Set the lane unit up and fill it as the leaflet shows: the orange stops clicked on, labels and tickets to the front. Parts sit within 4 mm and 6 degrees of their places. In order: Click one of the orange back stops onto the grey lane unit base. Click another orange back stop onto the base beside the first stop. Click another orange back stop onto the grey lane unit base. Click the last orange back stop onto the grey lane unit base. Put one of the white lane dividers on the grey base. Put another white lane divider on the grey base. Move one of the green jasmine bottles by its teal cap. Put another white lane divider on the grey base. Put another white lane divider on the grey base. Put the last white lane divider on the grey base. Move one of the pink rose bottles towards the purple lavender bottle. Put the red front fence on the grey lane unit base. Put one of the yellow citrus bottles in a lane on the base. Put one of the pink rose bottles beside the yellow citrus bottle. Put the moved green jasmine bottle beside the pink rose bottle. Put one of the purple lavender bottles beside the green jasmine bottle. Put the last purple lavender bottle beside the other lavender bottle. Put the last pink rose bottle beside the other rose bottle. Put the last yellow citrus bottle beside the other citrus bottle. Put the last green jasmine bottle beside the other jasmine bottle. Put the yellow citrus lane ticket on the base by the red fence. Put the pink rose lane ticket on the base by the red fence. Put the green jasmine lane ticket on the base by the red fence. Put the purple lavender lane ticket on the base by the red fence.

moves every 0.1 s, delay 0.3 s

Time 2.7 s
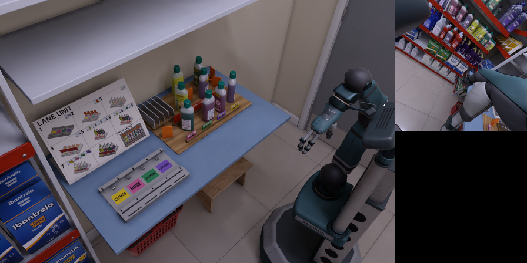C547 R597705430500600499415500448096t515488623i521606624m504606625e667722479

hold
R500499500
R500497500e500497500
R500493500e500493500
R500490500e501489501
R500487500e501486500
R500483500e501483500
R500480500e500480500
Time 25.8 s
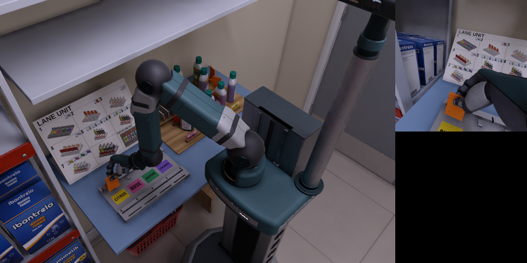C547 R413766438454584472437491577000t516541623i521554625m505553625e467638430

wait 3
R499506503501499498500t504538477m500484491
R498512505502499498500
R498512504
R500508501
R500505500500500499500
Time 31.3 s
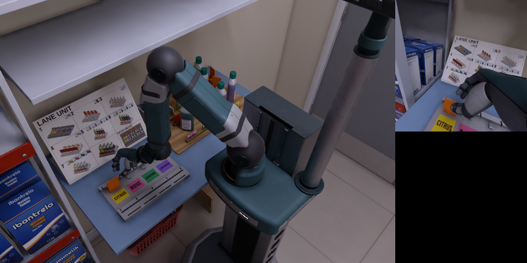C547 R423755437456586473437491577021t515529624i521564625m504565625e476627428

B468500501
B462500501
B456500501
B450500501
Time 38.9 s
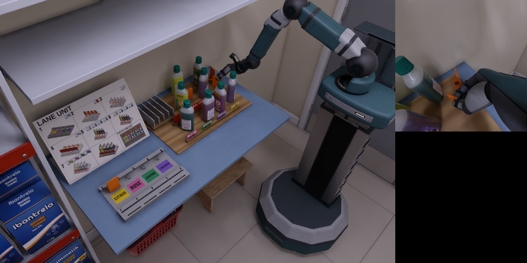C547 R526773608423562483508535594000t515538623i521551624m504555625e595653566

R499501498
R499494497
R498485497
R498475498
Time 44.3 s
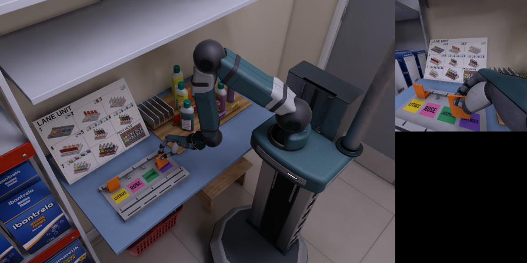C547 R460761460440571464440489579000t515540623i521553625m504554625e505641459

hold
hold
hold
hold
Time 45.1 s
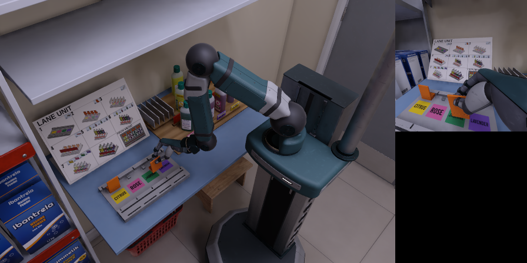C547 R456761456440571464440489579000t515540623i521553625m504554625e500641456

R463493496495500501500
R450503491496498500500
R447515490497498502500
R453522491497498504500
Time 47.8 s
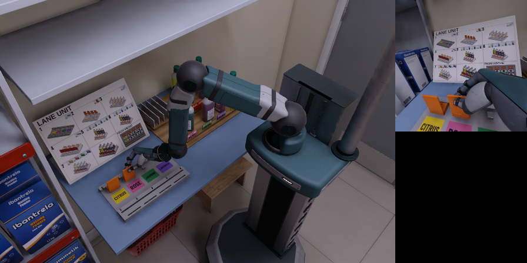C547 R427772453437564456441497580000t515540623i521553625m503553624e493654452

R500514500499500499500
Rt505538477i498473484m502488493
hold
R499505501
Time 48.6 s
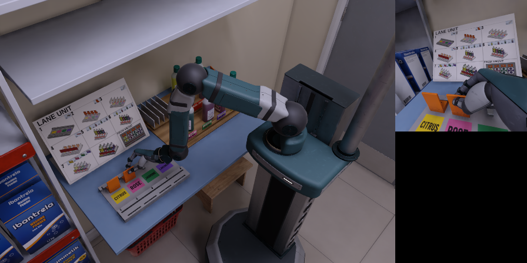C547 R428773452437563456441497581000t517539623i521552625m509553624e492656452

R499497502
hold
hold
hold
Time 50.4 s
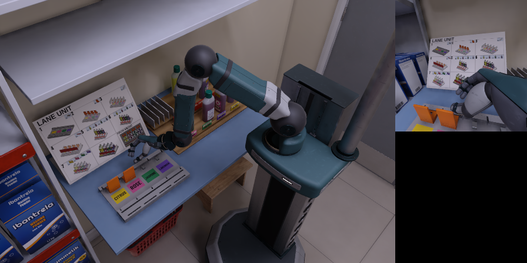C547 R435760462439570463443493582021t515528625i521564625m505565625e499643455

R535476548510505493500
R535477549510505493500
R536479549509506493500
R537480549508507493500
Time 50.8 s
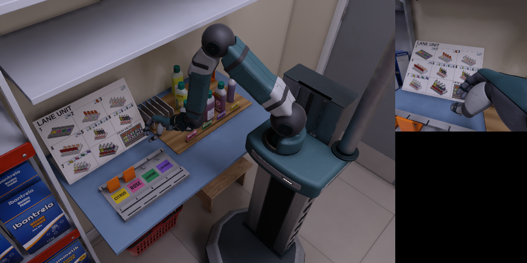C547 R449750482443580478446484583021t515529625i521564625m504565625e512630463

R538481550507508493500
R538482550506508493500
R539484551505509494500
R539488551504511496500
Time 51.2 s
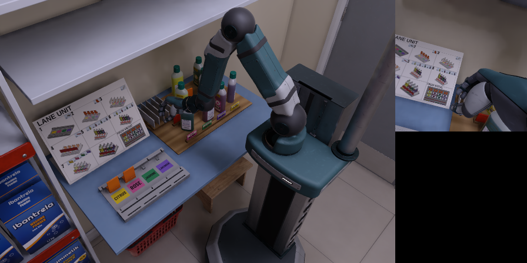C547 R464741502450586493452479585021t515529625i521565625m504565625e526620468

R539494553504512497500
R536499555503512497500
R530508557503510496500
R524516559503508495500
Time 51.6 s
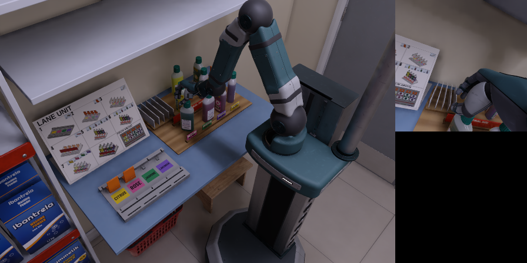C547 R480735522456590505462477590021t515529625i521565625m504565625e538615471

R514524559504504493500
R504529559505499490500
R496533557506495487500
R491535555506492486500
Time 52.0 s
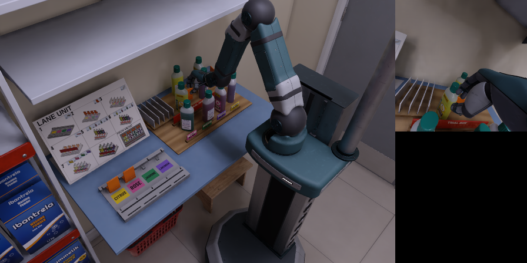C547 R491739545463592514473475593021t515529625i521565625m504565625e542618481

R488536551506491486500
R486534545506490486500
R488528533505492489500
R492521521503494493500
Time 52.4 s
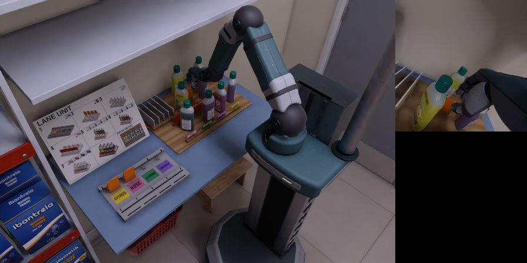C547 R489753568479596518461474588021t515529625i521565625m504565625e538631495

R496511510
R499504503
hold
hold
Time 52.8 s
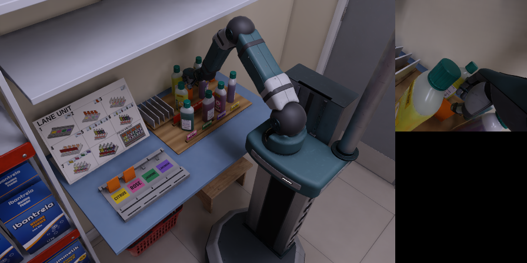C547 R485764580490597522448477582021t515529625i521565625m504565625e533645504

hold
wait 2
R500508500t500506500i500497501m500495500
R501517500
R501521500t500506500i500496500m500495500
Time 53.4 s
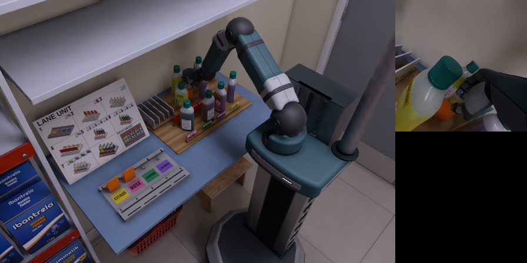C547 R485764580490597522448476582021t515529625i521565625m504565625e533646505

R500518500t500505500i500493500m500495500
R500510500t500505500m500495500
Rt500505500i500494500m500495500
Rt500505500i500493500m500494500
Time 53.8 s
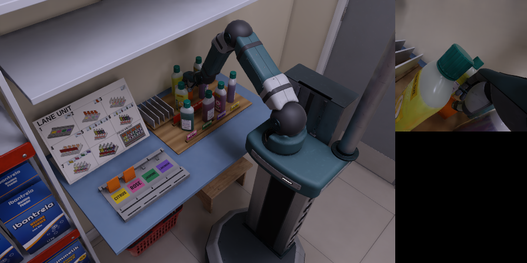C547 R486769580490597522448476582012t515534625i521562626m504560625e532650507

Rt500501499i500496499m500497499
Rt502517493i499488495m500495497
R500501500t504534483i498478488m501490494
Rt507545472i497473483m501487492
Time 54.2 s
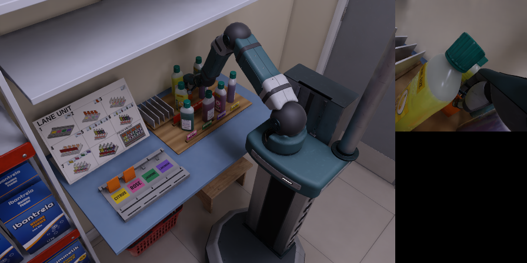C547 R486772580490597522448476582003t515538625i521556626m504555626e532652507

Rt507543474
Rm501485492
R500498500i497472483
R500492500
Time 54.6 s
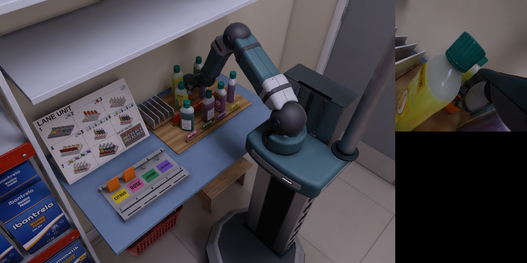C547 R486772580490597522448476582000t515540624i521553625m504554625e532652508

R500484500
R500475500
R502469498
R509465489503500501500
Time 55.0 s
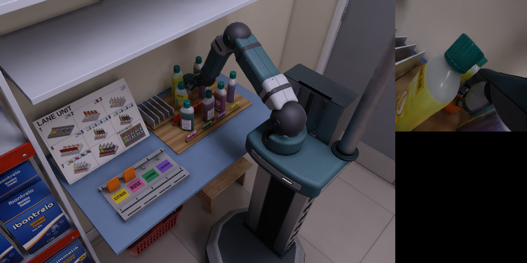C547 R485771580490597522448476582000t515540624i521553625m501553625e532651507

R517464478506499501500
R522464467505499501500
R523463460502499500500
R520462457497499498500
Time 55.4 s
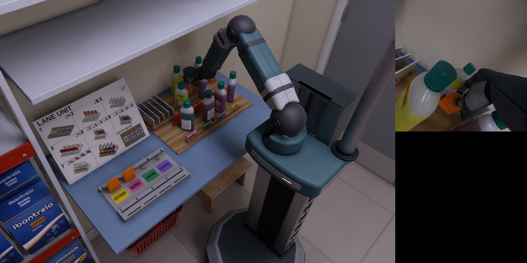C547 R487759579490597524448475582000t515540624i521553625m501553625e535642503

R515461457494498497500
R505466460493498497500
R496473466493497498500
R494485479
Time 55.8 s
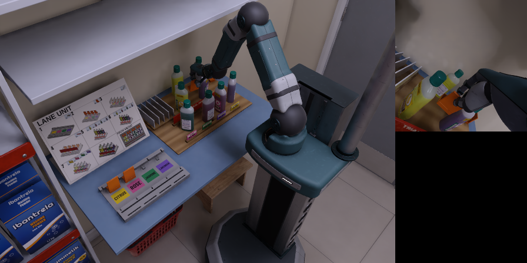C547 R496744564489596527447472580000t515540624i521553625m501553625e542625491

hold
hold
hold
Rt506542474m504485491
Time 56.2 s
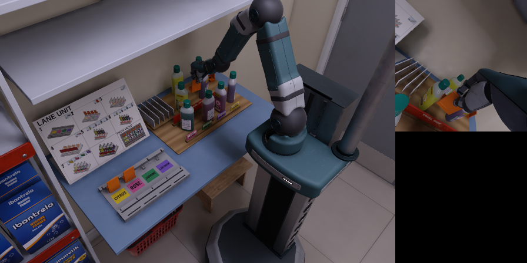C547 R496733550491598519444479580000t515540624i521553625m501553625e547614477

hold
hold
hold
B506500500
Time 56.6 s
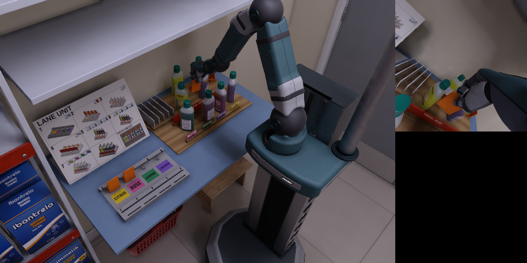C547 R496733550491598519444480580000t515540624i521553625m502553625e547614477

B516500500
B528500500
B539500500
B550500500
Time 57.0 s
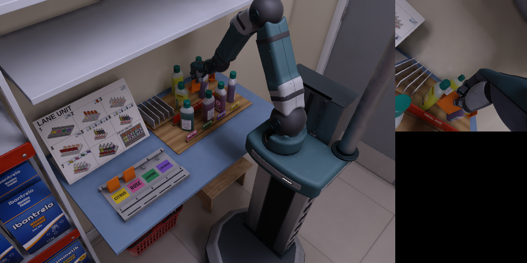C547 R496733550491598518444480580000t515540624i521553625m504554625e546614477

B558500501
B563500501
R499500499 B567500500
B569500500
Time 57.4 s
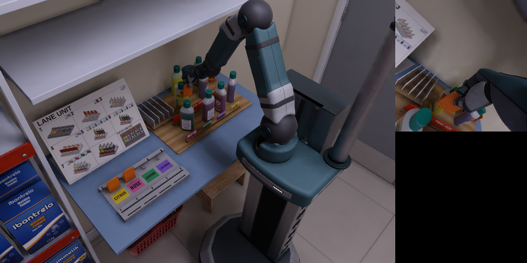C547 R485733539491598518444480580000t515540624i521553625m504554625e535614467

B569500500
B567500501
B562500500
B555500500
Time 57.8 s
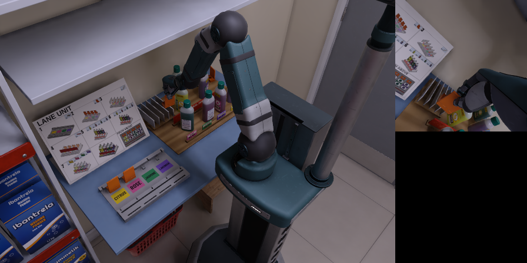C547 R464733521491598518444480580000t515540624i521553625m504554625e515614448

B546500500
B537500500
B525500500
B513500500
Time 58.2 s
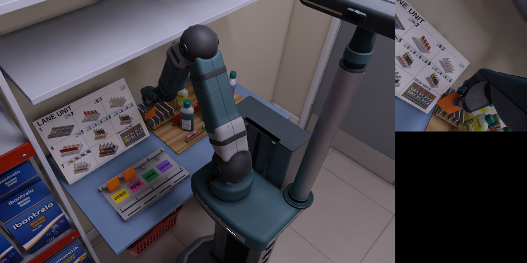C547 R445733503491598519444480580000t515540624i521553625m504554625e496614431

hold
hold
hold
hold
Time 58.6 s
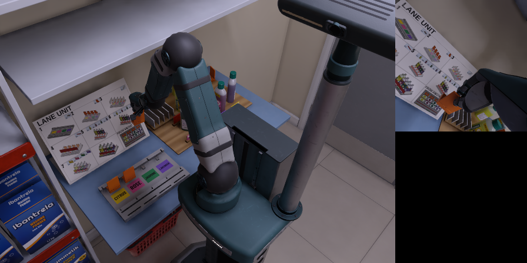C547 R436733495491598519444480580000t515540624i521553625m504554625e487614423

hold
hold
R501499499
R502497492499500500500
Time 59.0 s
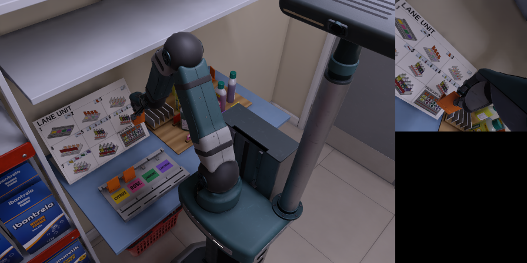C547 R436733496491598518444480580000t515540624i521553625m504554625e488614423

R503497484497500500500
R504511476497498498500
R503527470497495496500
R503538466498494496500
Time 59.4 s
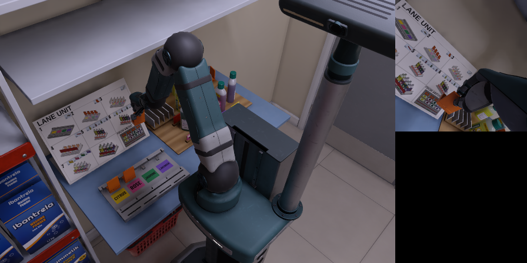C547 R437732494491598518444480580000t515540624i521553625m504554625e488613422

R503540464498494497500
R504541462499494499500
R504541462500495500500
R503540467500496501500
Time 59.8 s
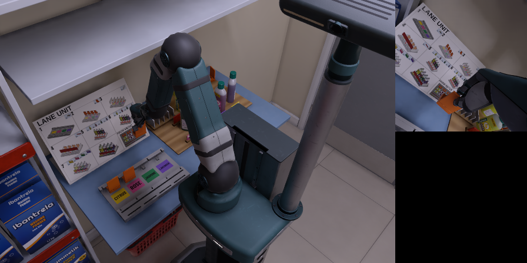C547 R438741483494599514439485578000t515540624i521553625m504554625e485615423

R502538474499497501500
R502531484
R501522492
R500512497
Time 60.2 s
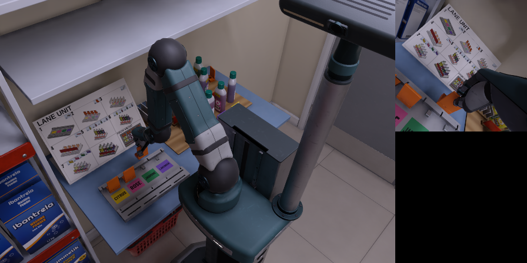C547 R440758468494599513434486573000t515540624i521553625m504554625e476623430

hold
hold
hold
hold
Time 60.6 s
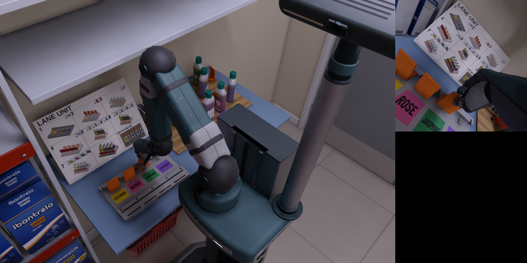C547 R441768464493599512433487573000t515540624i521553625m504554625e470631435

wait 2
R502502501500501501500
R503504502500503502500t507541475i497471483
R502505502
R501505500
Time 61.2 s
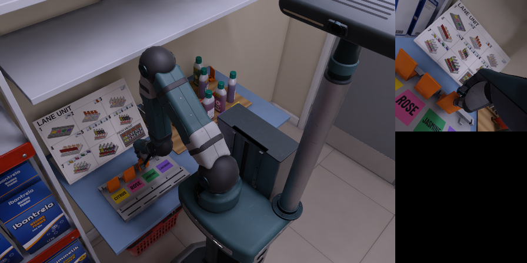C547 R441768464493599512433487573000t515540624i521553625m504554625e469631435

R500505500
R500505500
hold
hold
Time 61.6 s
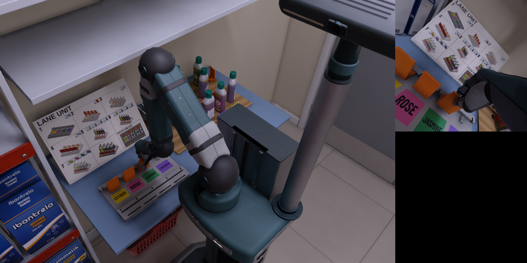C547 R441770464492599512435485574000t515540624i521553625m504554625e469634437

hold
R500506500
R500511500
R500512500
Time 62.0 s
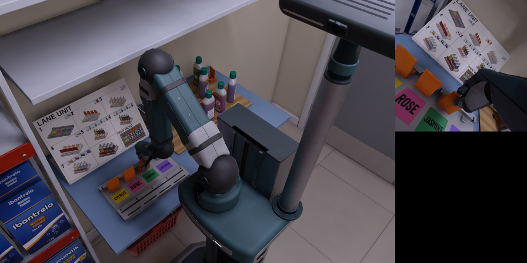C547 R441771464492599512435485574000t515540624i521553625m504554625e468635438

R500514500t507542474i497472483m501486492
R500514501
R501512501
R500507501
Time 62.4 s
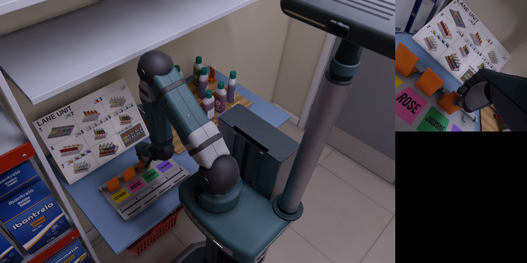C547 R441773464491599513435485574000t515541624i521553625m504554624e467637439

R500501501
R500499501
R500498501
hold
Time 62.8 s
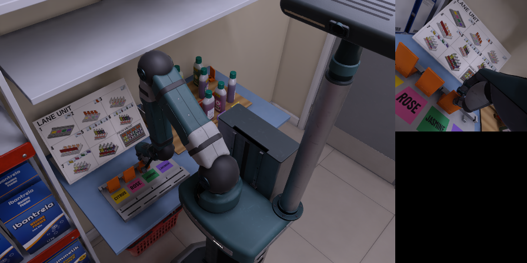C547 R441772464491599512435485574000t517541624i522553625m509554624e467637439

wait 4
Rt502523490i498485493m497491496
R500500500t500501500i500499500m500499500
Rt500498500i500502500m501502500
R500500500t500496500i500504500m502504500
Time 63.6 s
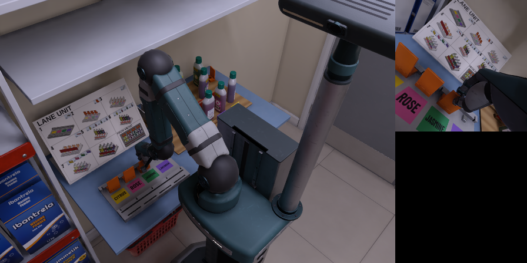C547 R441772464492599512435486574000t517541624i522553625m509554625e468636439

Rt499491499i499510499m501510499
R500498500t498490500i499511499m498510500
R500487500t498493500i499507500m496506500
R500474503499502501500
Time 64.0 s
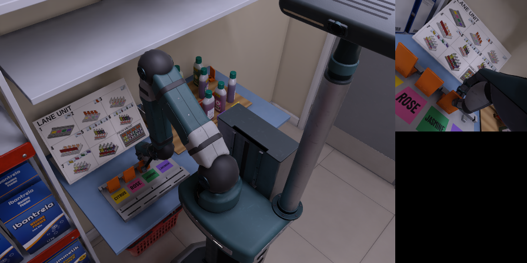C547 R442772464492599512435485574005t517537624i523557626m510557625e468636439

R502463517494511505500i499500500m497499500
R503457533489521509500i499499500
R504458546487527512500m498500500
R505461552487528513500
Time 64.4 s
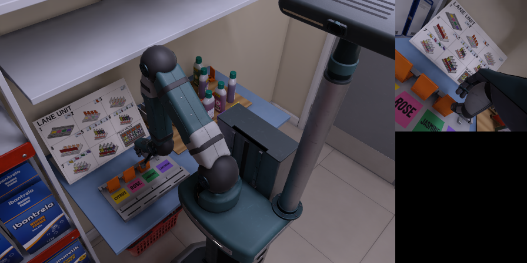C547 R442765465491599511437486576021t515529624i522565625m506565625e470631436

R505464554488528513500
R506464553489527513500
R506467547491524512500
R505471539493519510500
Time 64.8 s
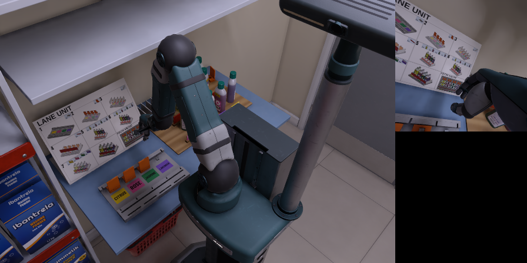C547 R442748483476597499472494596021t515529624i521565625m504565625e483619429

R503483523496511506500
R502494509
hold
R501500500
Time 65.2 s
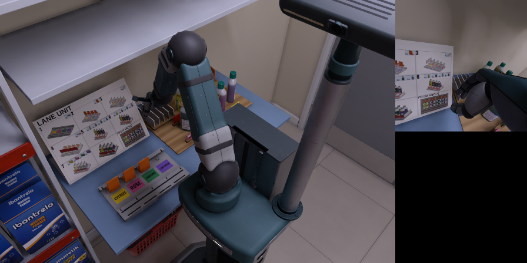C547 R443735501460592497503504600021t515529624i521565625m504565625e490616428

hold
R500500500500500500500 B496500500
B488500500
R501500501 B478500500
B469500500
